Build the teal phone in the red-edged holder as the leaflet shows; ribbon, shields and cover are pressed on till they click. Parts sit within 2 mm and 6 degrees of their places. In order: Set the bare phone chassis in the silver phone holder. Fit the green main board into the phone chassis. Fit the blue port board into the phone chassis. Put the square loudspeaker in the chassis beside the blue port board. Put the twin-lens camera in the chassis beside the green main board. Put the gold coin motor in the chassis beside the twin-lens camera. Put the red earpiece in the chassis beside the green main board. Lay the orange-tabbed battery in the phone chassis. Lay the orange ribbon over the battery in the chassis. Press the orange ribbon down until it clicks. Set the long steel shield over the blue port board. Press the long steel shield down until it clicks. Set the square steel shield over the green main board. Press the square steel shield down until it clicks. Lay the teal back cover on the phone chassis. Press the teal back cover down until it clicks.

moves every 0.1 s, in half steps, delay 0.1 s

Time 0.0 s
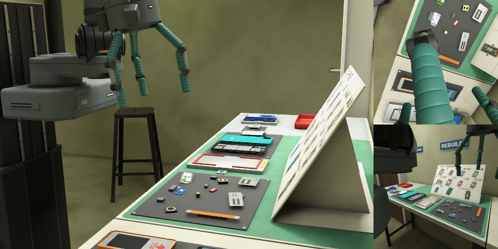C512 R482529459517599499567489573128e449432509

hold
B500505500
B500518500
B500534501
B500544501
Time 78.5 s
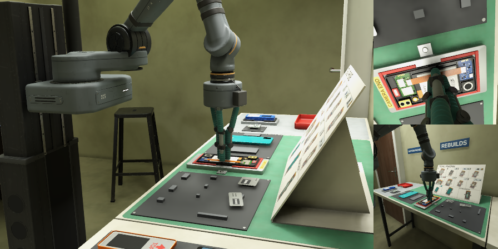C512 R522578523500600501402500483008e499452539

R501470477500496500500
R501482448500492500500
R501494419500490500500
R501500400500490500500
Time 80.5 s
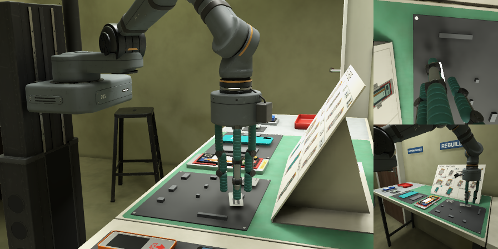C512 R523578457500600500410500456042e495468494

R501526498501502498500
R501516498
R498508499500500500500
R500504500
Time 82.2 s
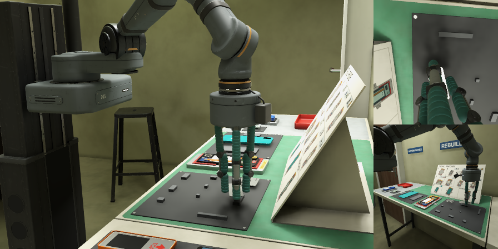C512 R523575459500600500410500457034e494465496

R487490565500508500500
R485498585500510500500
R482500597502512501500
R480500603501512502500
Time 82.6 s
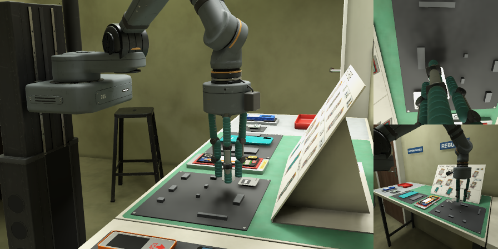C512 R519573477501600500407501464034e493457508

R479500600501510502500
R480500601502510501500e494474569
R480500601502512501500e493476571
R480500601499512502500
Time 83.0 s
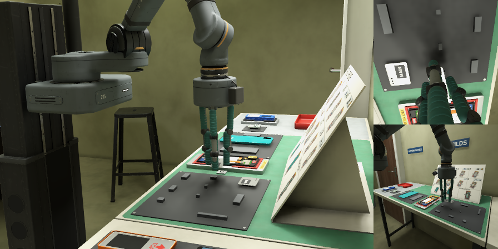C512 R515573499501600500404501472034e491451523

R480500601499512502500
R482500597502512501500
R481502590502510501500
R486506569501508502500
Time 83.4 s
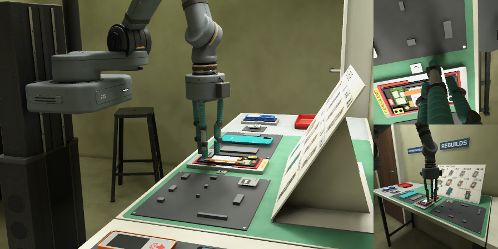C512 R510573520501600500402501481034e490447538

R490510547
R495510524502502501500
R498508508
R500504500
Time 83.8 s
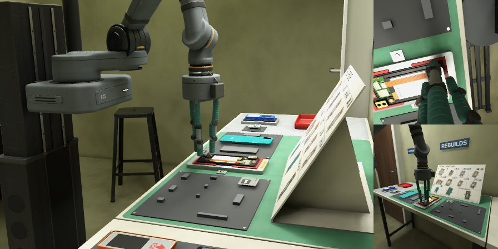C512 R509575527500600500401500483034e491447541

hold
hold
R500510500
R500518500502502501500
